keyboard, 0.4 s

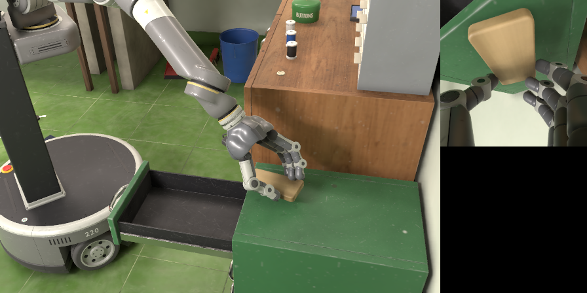R 112 698 807, 58 75 -30, 67 -24 70, 43, tips 0 -37 176, 30 41 179, 0 29 177, -30 29 177. Camera 859, -3 59 81, 100 5 0

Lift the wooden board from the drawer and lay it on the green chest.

> d24 f22 s4 x15
